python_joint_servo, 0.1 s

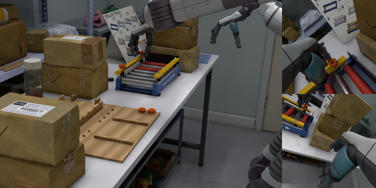R joints -19 22 52 138 44 -81 5, 305 -559 169, 0 -1 -100, 94 -34 0, 119, tips 21 -14 152, 30 130 154, 6 130 155. L joints 87 -12 -92 65 35 -69 72, 702 -392 115, 1 -1 -100, -96 27 -1, 34, tips 20 -32 153, 33 -88 155, 9 -84 155. Torso joints 515. Base. Camera 147 1512 617, 26 -90 -34, -96 -29 3
right.servo_j([-0.326, 0.390, 0.913, 2.402, 0.773, -1.409, 0.094])
right.gripper.move(0.119)
right.move_thumb(0.021, -0.014, 0.152)
right.move_index(0.030, 0.130, 0.154)
right.move_middle(0.006, 0.130, 0.155)
left.servo_j([1.520, -0.205, -1.614, 1.142, 0.606, -1.198, 1.264])
left.gripper.move(0.034)
left.move_thumb(0.020, -0.032, 0.153)
left.move_index(0.033, -0.088, 0.155)
left.move_middle(0.009, -0.084, 0.155)
torso.move(0.515)
base.move(0.000, 0.000, 0.000)

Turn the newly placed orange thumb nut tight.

right.servo_j([-0.326, 0.389, 0.913, 2.404, 0.772, -1.410, 0.094])
left.servo_j([1.512, -0.298, -1.598, 1.005, 0.615, -1.168, 1.218])
left.gripper.move(0.032)
left.move_thumb(0.021, -0.031, 0.153)
left.move_index(0.034, -0.085, 0.155)
left.move_middle(0.009, -0.085, 0.154)
